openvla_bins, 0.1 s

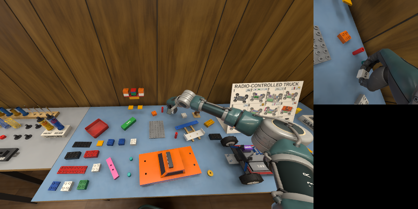R 110 40 725, 18 60 78, -59 -57 57, 19, tips 14 28 124, 23 61 126, 6 63 125, -10 40 59, -21 40 53. Base. Camera 1391, 0 -74 -67

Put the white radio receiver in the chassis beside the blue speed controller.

128 128 128 128 128 128 11 128 128 128 128 128 128 128 128 128 128 128 128 128 128 128 128 128 128
